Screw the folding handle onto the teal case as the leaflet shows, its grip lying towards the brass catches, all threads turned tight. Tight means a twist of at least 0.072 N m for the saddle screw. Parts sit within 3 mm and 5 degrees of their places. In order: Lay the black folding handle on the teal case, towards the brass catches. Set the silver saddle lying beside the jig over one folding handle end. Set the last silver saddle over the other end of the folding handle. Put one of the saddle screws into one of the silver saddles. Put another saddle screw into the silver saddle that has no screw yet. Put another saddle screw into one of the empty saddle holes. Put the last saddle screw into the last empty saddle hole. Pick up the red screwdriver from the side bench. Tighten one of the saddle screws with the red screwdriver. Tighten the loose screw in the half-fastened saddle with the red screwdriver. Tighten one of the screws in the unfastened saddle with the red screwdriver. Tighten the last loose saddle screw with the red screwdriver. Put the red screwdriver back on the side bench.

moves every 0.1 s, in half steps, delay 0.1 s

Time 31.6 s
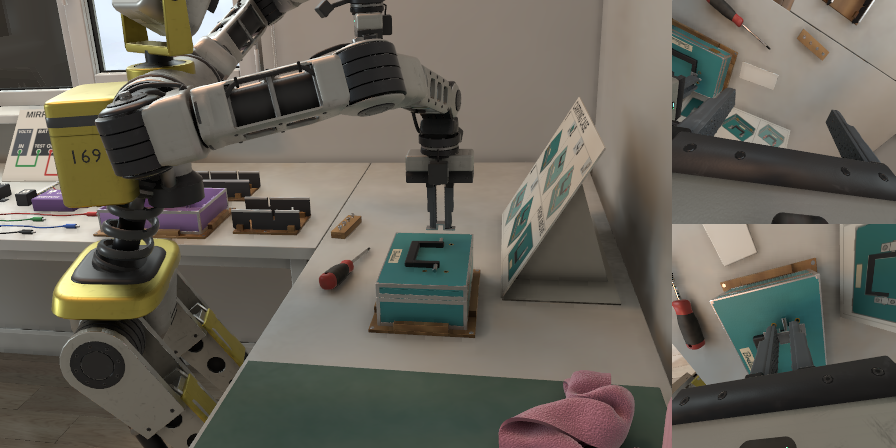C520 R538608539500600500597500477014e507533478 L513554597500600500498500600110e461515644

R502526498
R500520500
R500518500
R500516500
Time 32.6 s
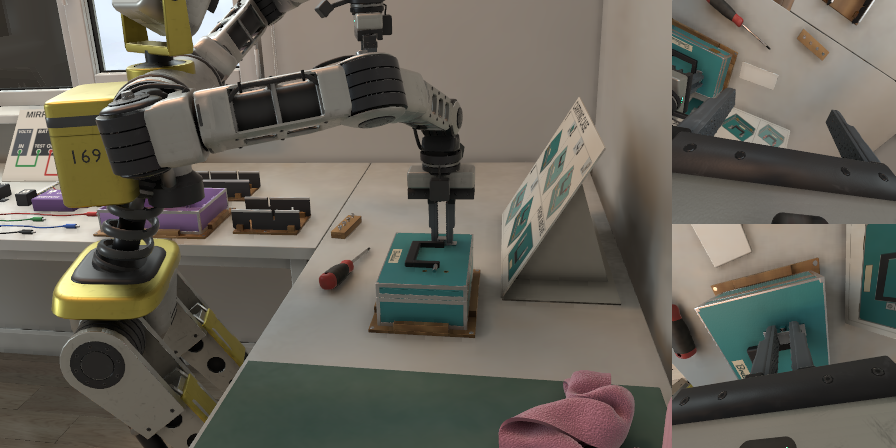C520 R539616539500600500597500477014e507537478 L513554597500600500498500600110e461515644

R500500500500500502516
R500500500
hold
hold
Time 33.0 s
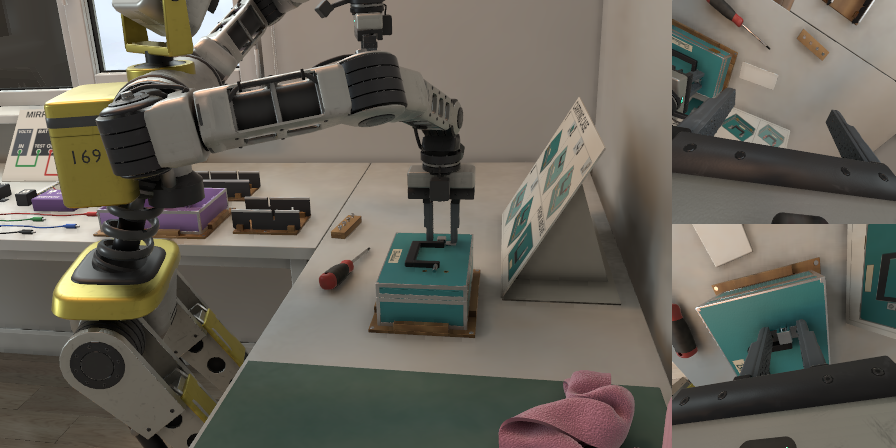C520 R539616539500600500597501477030e507537479 L513554597500600500498500600110e461515644

R500496500
R500482500
R498468494500504498500
R489468468500516498500
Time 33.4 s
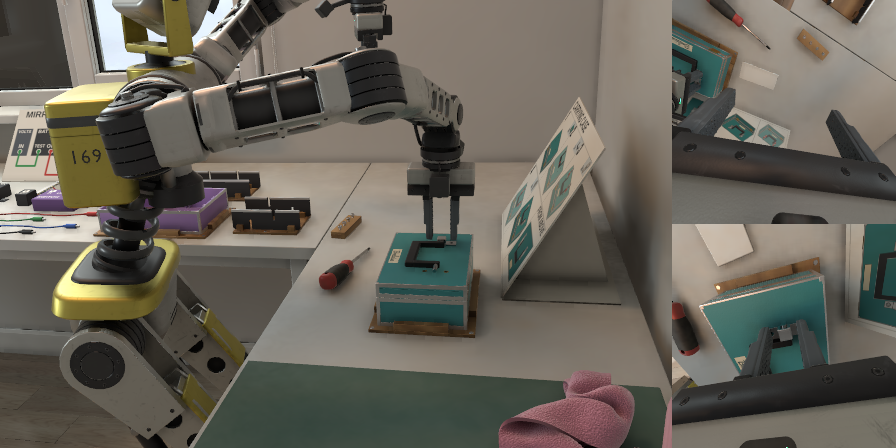C520 R539613539500600500597500477030e507536478 L513554597500600500498500600110e461515644

R480476438500530500500
R472484407500544502500
R465488389500554502500e479456397
R461488381500558500500
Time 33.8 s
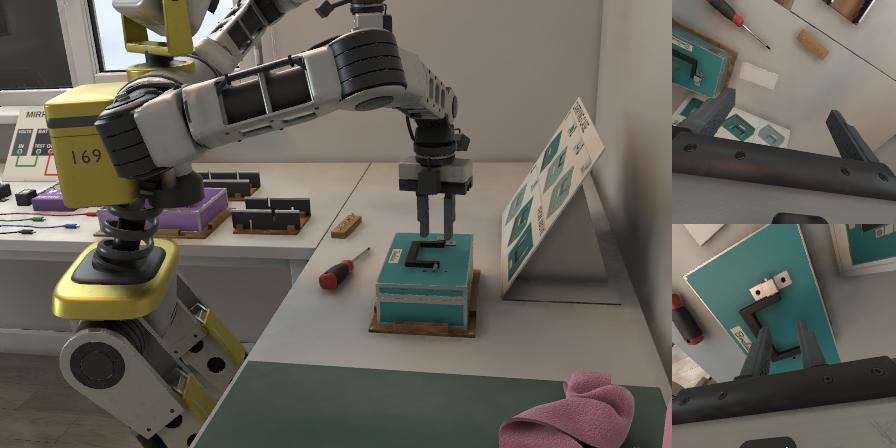C520 R534608524500600500588500453030e506529465 L513554597500600500498500600110e461515644

R461490379500558500500
R461492379500558502500
R461492379498558502500
R461492379498558502500e435506392
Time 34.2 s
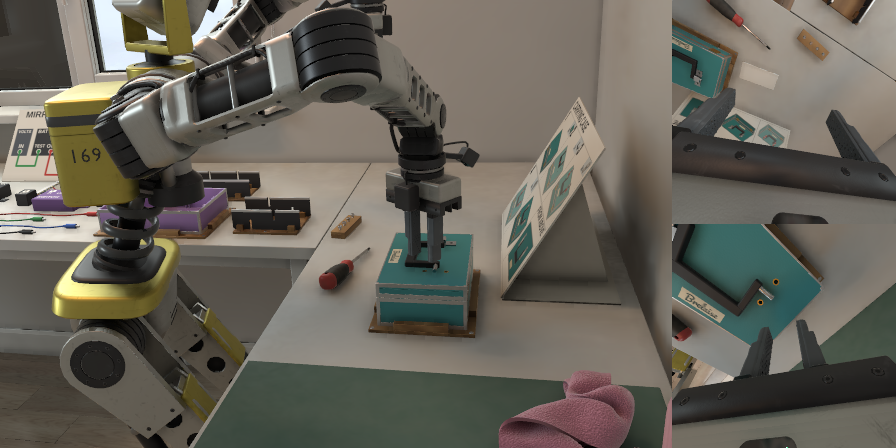C520 R525606498500600501560501420030e497522441 L513554597500600500498500600110e461515644

R461494379498558500500e423534382
R463496377498558500500e413546388
R463498377500558502500e403548402
R461500379500558502500e394550415
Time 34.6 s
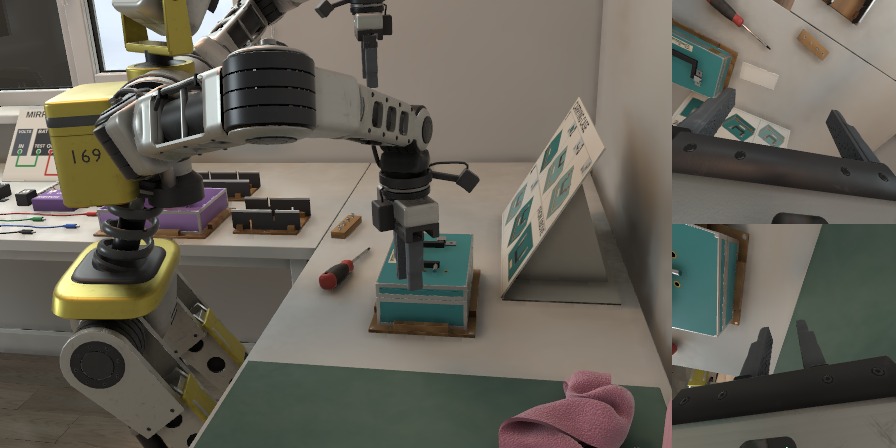C520 R517605472500600501521501402030e481527417 L513553597500600500498500600110e461515644

R461502377498558500500e386558427
R461500377498560500500
R461500375498560502500
R463502377498558502500
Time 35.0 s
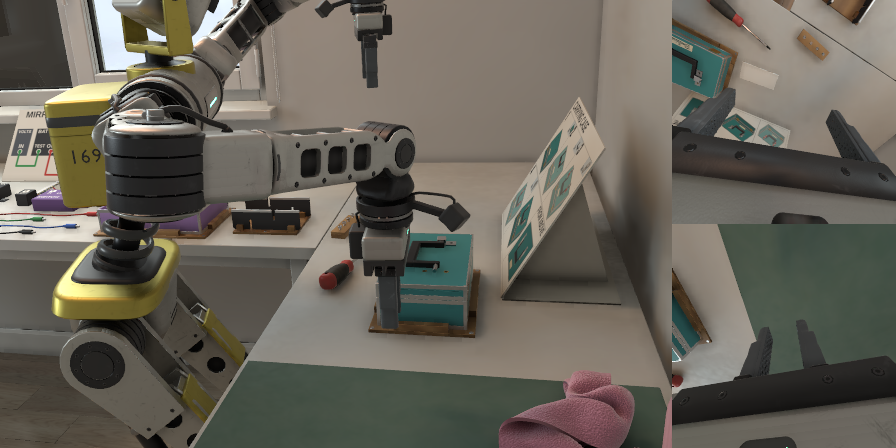C520 R508605446501600501477501403030e456538401 L513553597500600500498500600110e461515644

R463504375498558502500
R461506375498558502500
R461508377498560502500
R461514377498560502500e432542508
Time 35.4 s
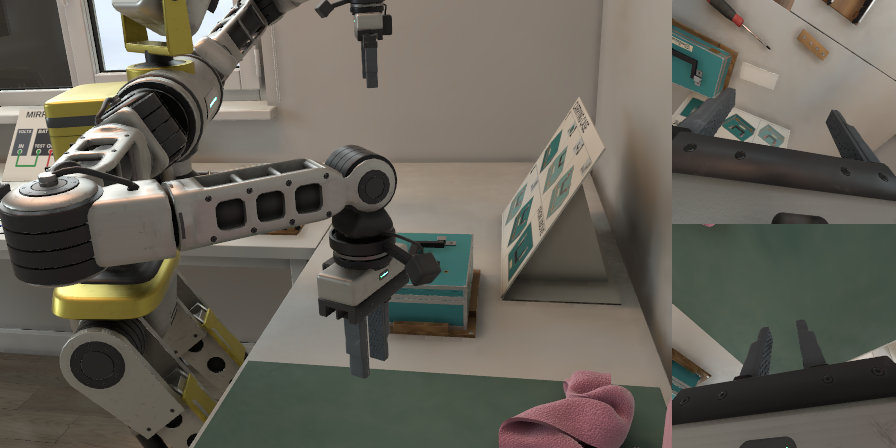C520 R500605420500600501438501421030e434550397 L513554597500600500498500600110e461515644

R461522377498558500500
R461528379498558500500
R461532379498560502500
R463536381498560502500e480514507
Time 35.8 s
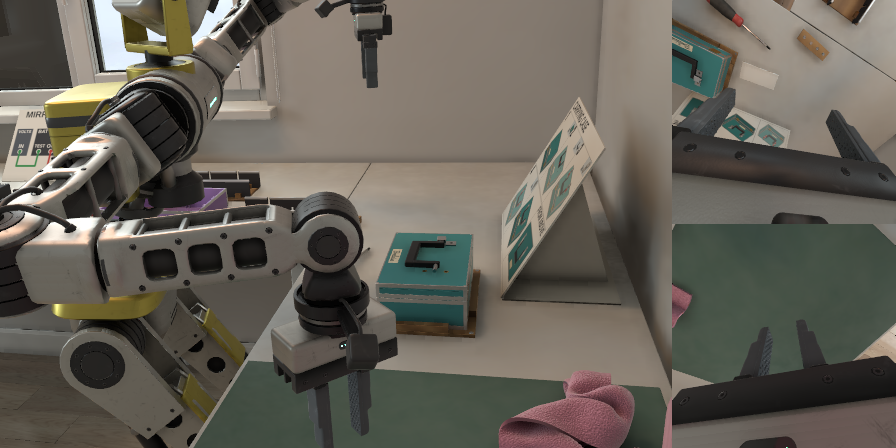C520 R492610395501600501411501455030e420557399 L513554597500600500498500600110e461515644

R463538381498558500500e490512504
R463538381500558500500e502504500
R463538383500556502500e514500498
R467534395498552500500
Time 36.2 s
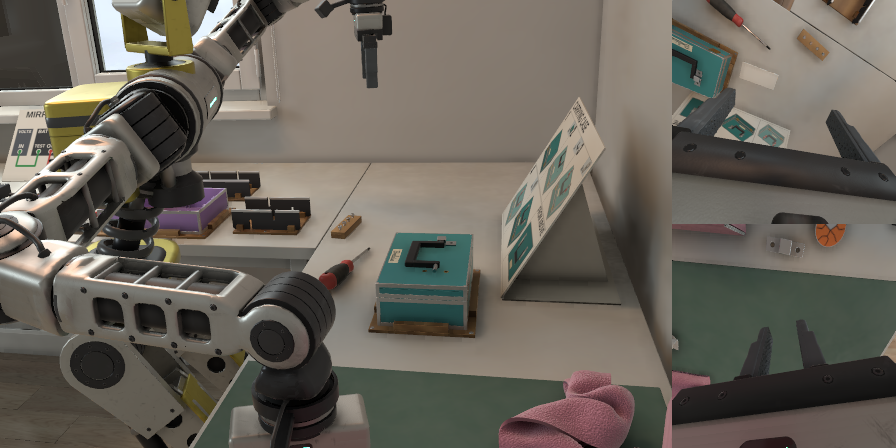C520 R484619370500600501400500497030e418559400 L513554597500600500498500600110e461515644

R474528413496544500500
R483516446496526500500
R493504478498508500500
hold
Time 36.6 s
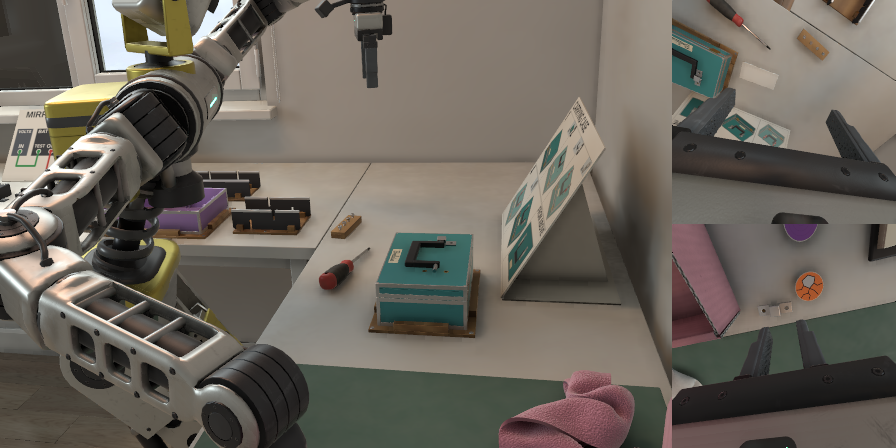C520 R479623355500600500403500523030e423558399 L513554597500600500498500600110e461515644

hold
R510522496500506500500
R514544494500512502500e534478493
R514548492498512502500e540472493
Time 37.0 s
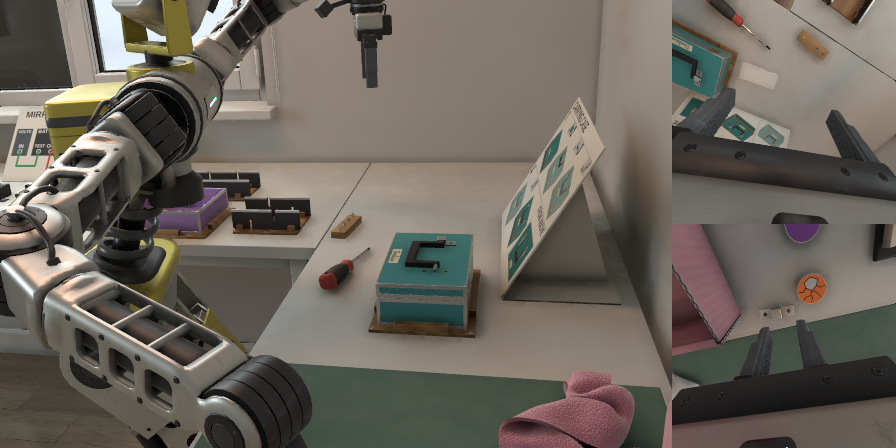C520 R480627354500600501403500526030e424557398 L513554597500600500498500600110e461515644

R508540494498508500500e536476493
R506530496
R502524498500502500500
R502512498
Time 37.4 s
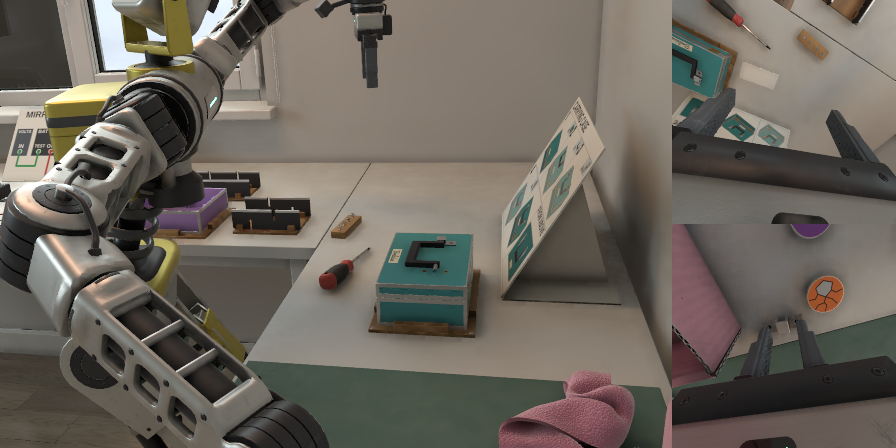C520 R482635353500600500405500531030e432552397 L513554597500600500498500600110e461515644

hold
hold
R500500500500500500470
hold
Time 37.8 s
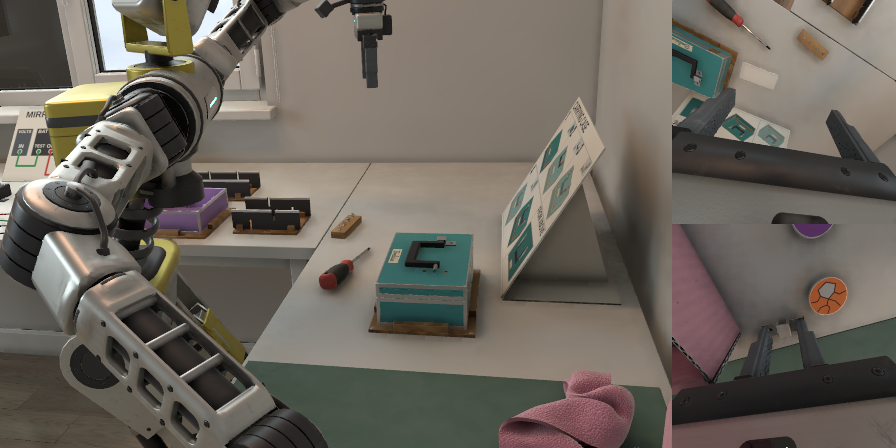C520 R482636353500600500405500531030e433551397 L513554597500600500498500600110e461515644

hold
hold
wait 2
R500482502
R502466506500498500500e476500501
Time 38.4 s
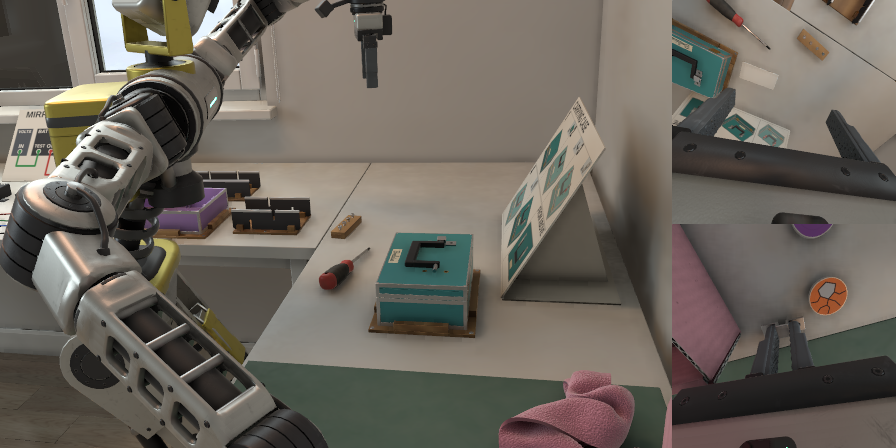C520 R482636353499600500405499531014e433551397 L513554597500600500498500600110e461515644

R507458526500484500500e468496501
R515458550500468500500e466498501
R524454577500450500500e460500503
R531452601500438500500e468504503
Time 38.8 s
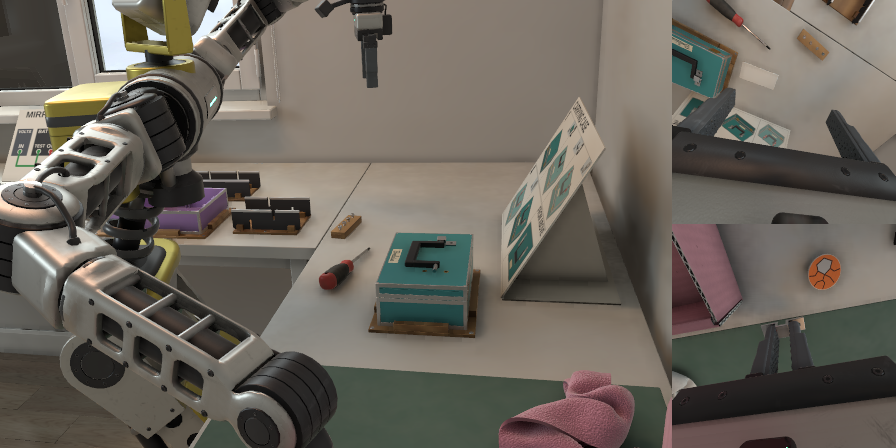C520 R484626360500600499401500515014e427551398 L513553597500600500498500600110e461515644

R535452611502432502500e476506505
R537452611502430502500
R537456613502428500500
R535462617502428500500
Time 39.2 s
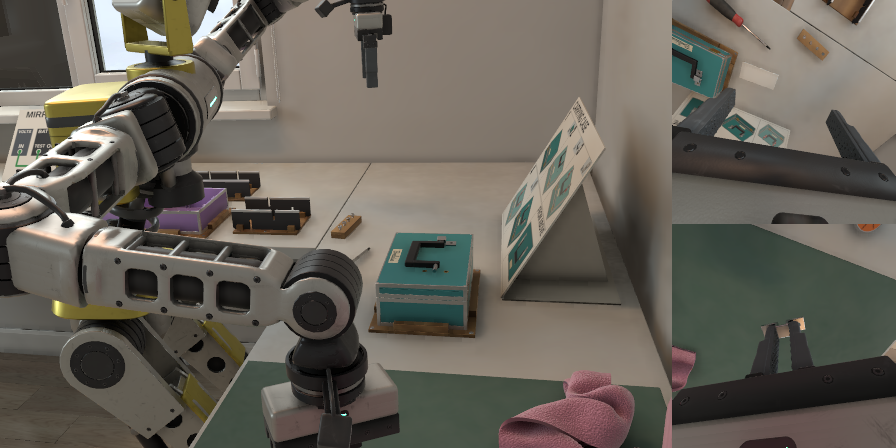C520 R492616384500600499406499465014e422552398 L513553597500600500498500600110e461515644

R537470619502428500500
R539478619502430502500
R539484619502430502500
R537492621502430500500
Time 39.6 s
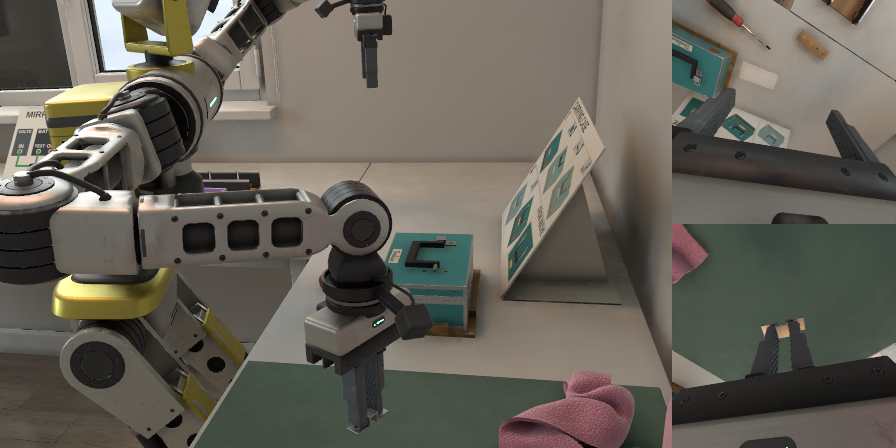C520 R500609409500600499438499422014e427549397 L513554597500600500498500600110e461515644

R537496621502430500500
R539498621502430500500
R539500621502430500500e600476517 Le500500500
R539500619500430500500e605472525
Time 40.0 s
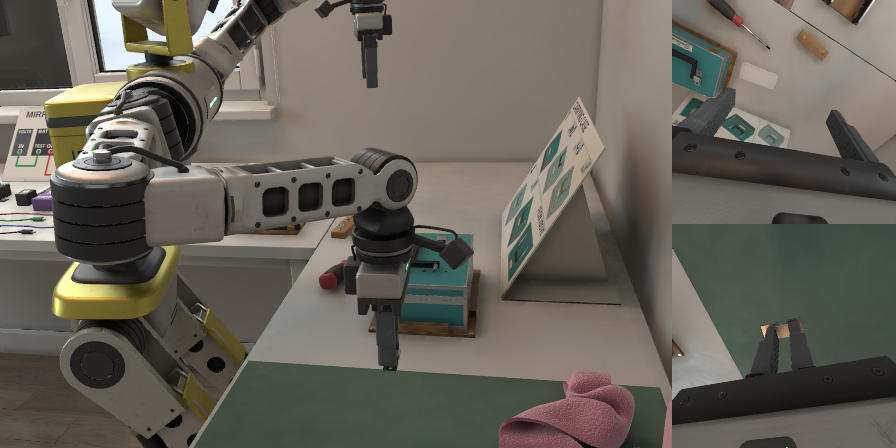C520 R508609436500600500486500401014e444546398 L513554597500600500498500600110e461515644

R539498619500430500500e607472535
R537500621502432500500e609478549
R539500619502432500500
R539500619502430500500
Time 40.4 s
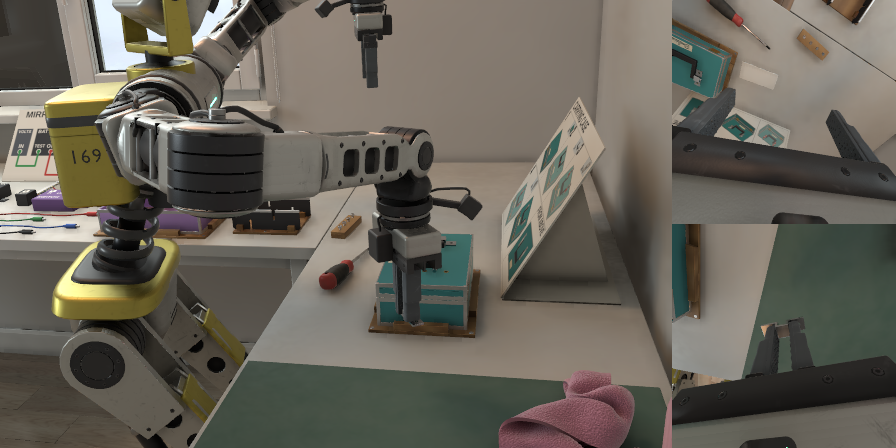C520 R516609462500600499538500407014e468540406 L513553597500600500498500600110e461515644

R539500619502430500500
R539500621502432500500
R539500621500432498500e581492596
R537498617500432498500
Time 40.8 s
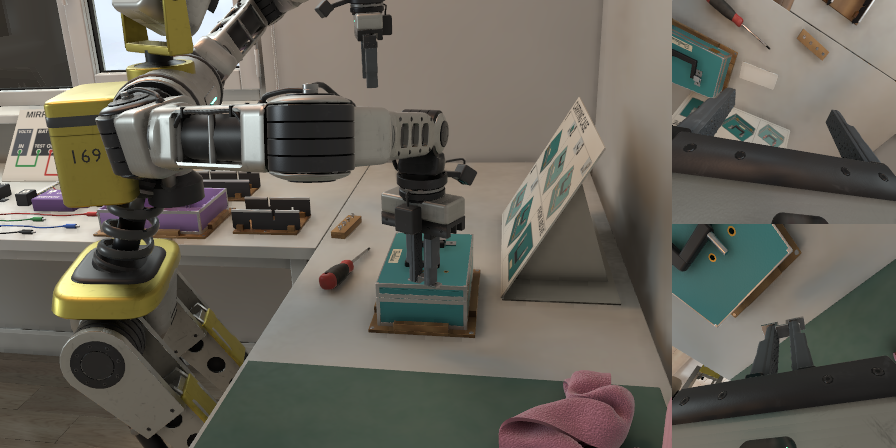C520 R525609488499600500579500439014e490539423 L513554597500600500498500600110e461515644

R533498603502440500500
R526500585502450500500
R517500548502472498500
R506500516
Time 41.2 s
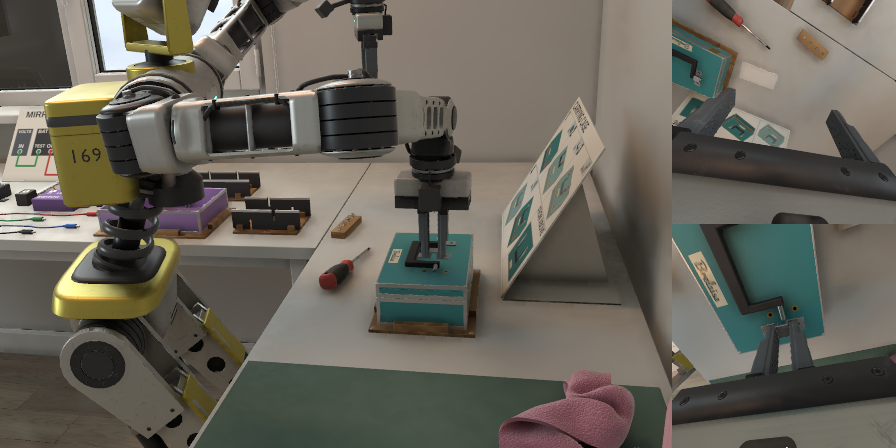C520 R531609508500600500597500476014e502539443 L513554597500600500498500600110e461515644

hold
R500500498500500500500
hold
hold
R502512498
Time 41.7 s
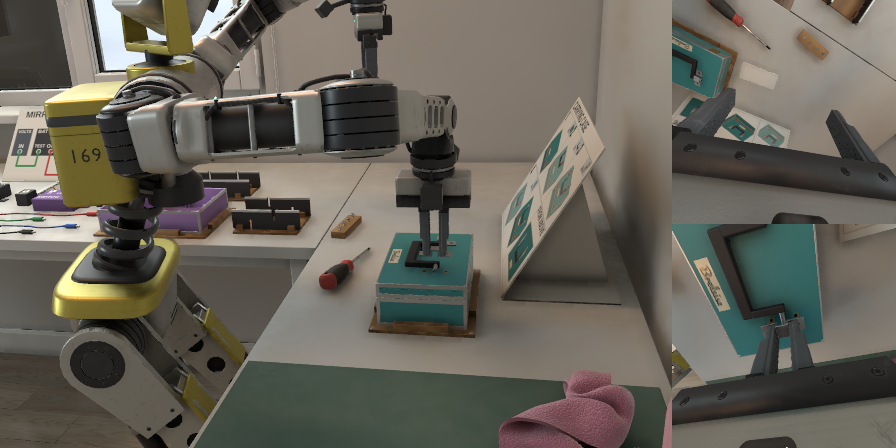C520 R531609509500600500597500477014e503539444 L513554597500600500498500600110e461515644

R502524498
R500526498
R498520500
R500518500
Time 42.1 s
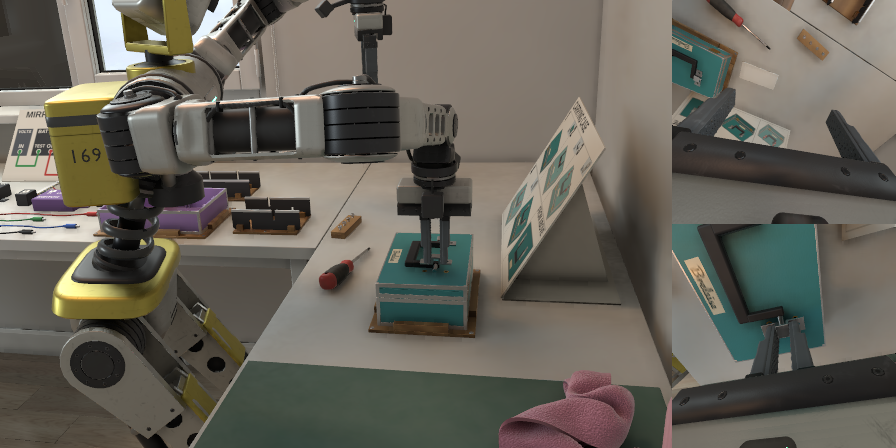C520 R532612509500600500597500477014e503541444 L513554597500600500498500600110e461515644

R500516500
R500510500
hold
hold
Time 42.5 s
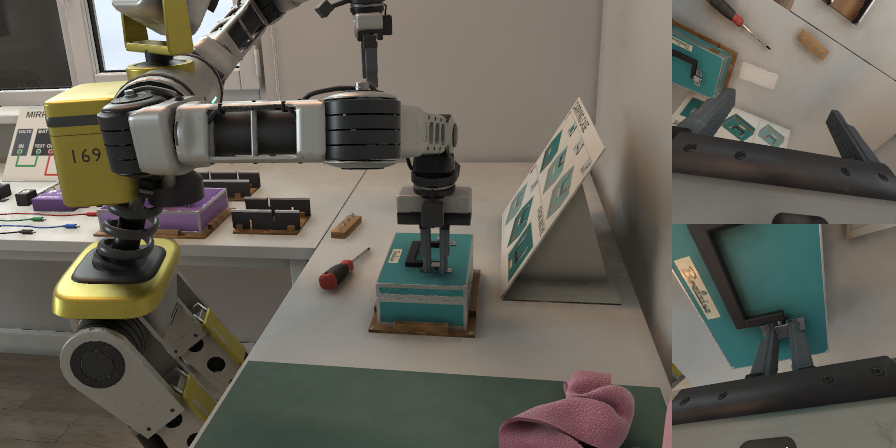C520 R532616509500600500597500477014e503543445 L513554597500600500498500600110e461515644

L492538514500488500460
R498500502 L487578530500474500460
L481604543500466500460
R500500500500500500516 L479610547500464500460
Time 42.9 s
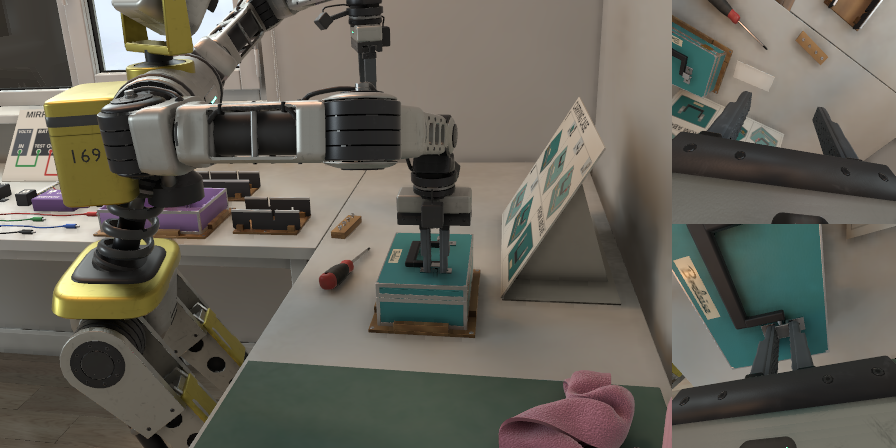C520 R532616509500600500597500477014e503543445 L512559599500600500492500600075e459520647

L477614547500462500466
R500496500 L479616547500462500500
R500482500 L479616547500462500500
R498468496 L477616547500462500500
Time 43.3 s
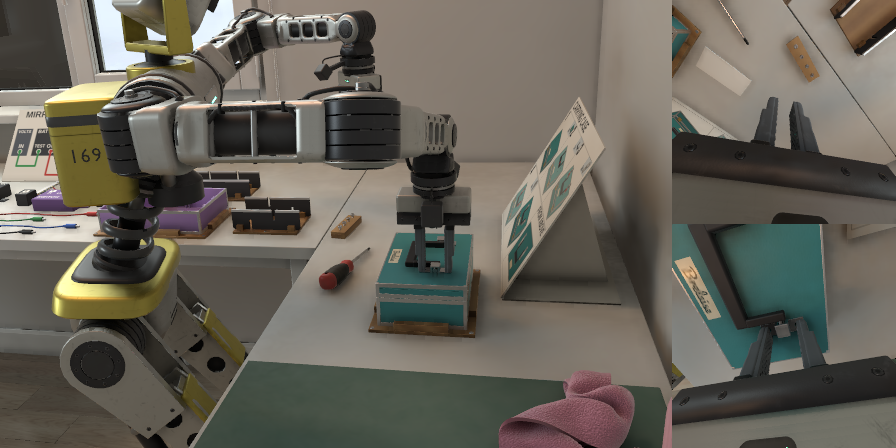C520 R531615509500600500597500477030e503542445 L507586610500600500462500592016e450533654

R493468468 L477614547500462500500
R490476436 L479612547500464498500
R486484406e456482421 L481604543502466498500
R481486392 L483588536502472500500
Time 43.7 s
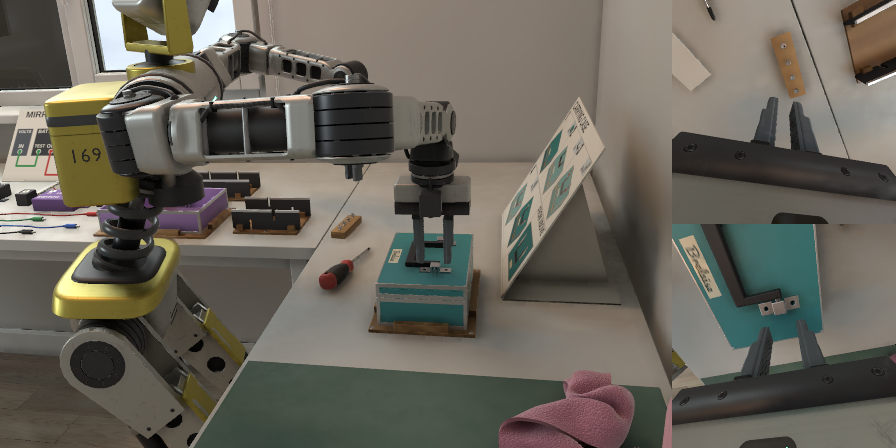C520 R530609502500600500597500477030e500539438 L503611620500600499437500578016e442543656

R481490400 L489550520500484500500
R484494420 L496516506500494500500
R491496456
R498498486
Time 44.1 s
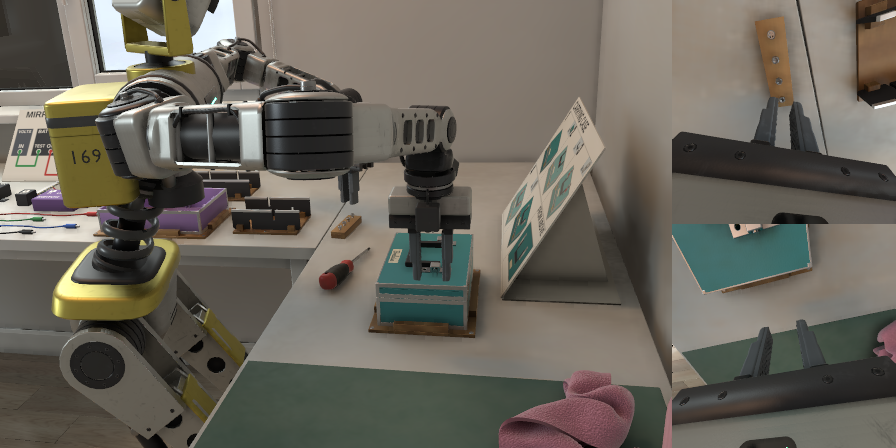C520 R526607481500600501597500477030e488538421 L500623625500600500427500568016e440546657

hold
hold
hold
hold
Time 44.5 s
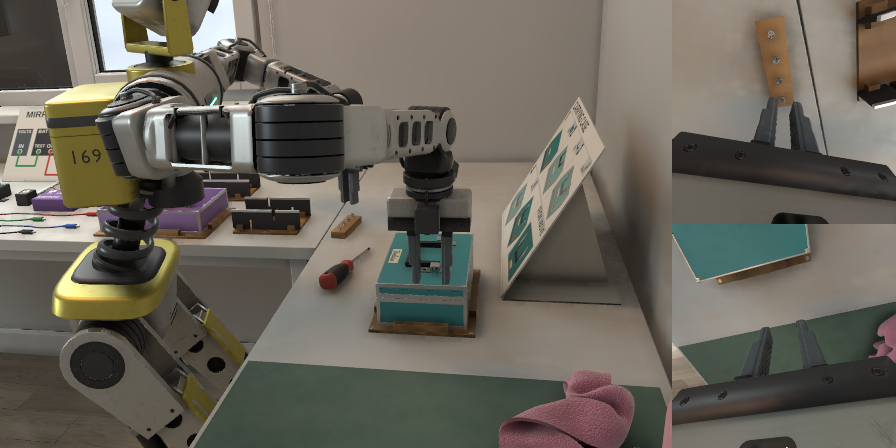C520 R526607480500600500597500477030e487538420 L500623625500600500427500569016e440546657

L502514500
L502528502500500498500
L502530502
L502524500
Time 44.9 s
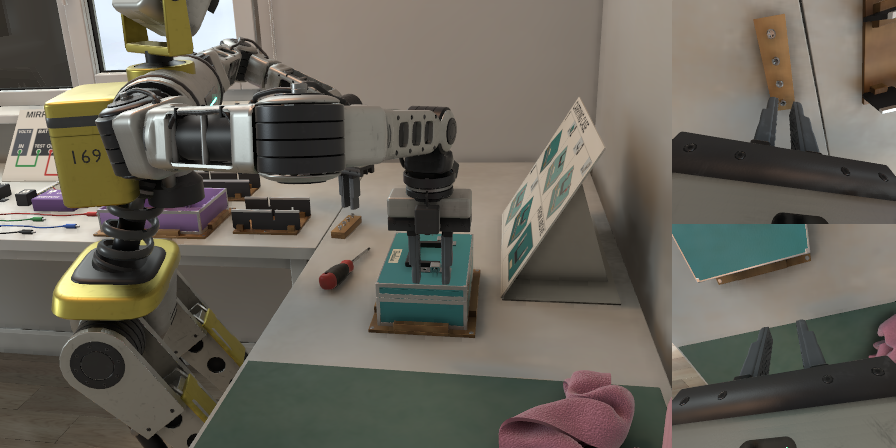C520 R526607480500600500597500477030e487538420 L501627625500600500427500569016e441546657

Re502500500 L500520500e506510500
L500516500
L498510502
hold
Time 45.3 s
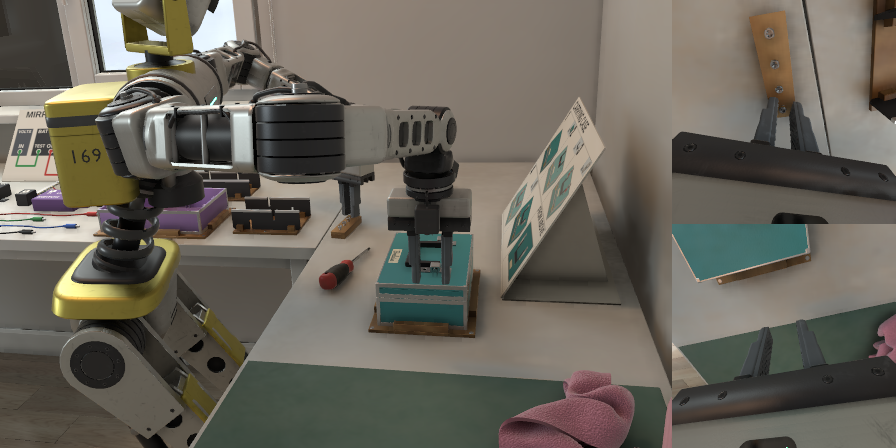C520 R526607480500600500597500477030e487538420 L501631625500600500427500569016e442547656

hold
L500500500500500500497
hold
hold
L500500500500500500497
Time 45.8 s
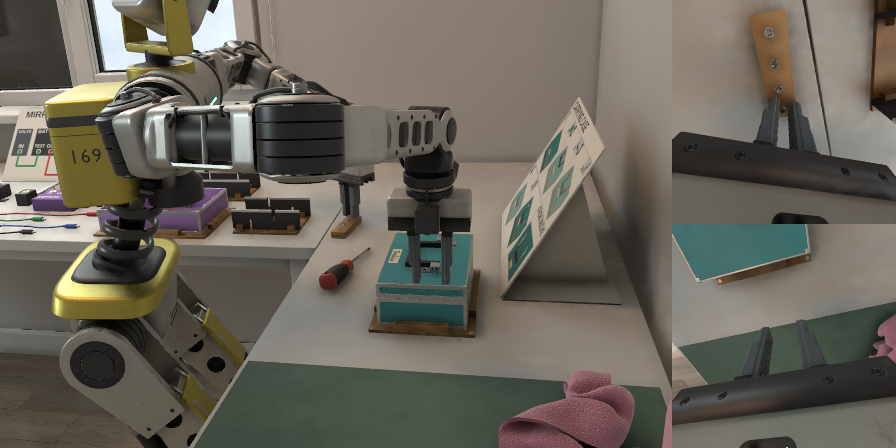C520 R526607480500600500597500477030e487538420 L501631625500600500427500569013e442547656

hold
L502500500500500500497
hold
hold
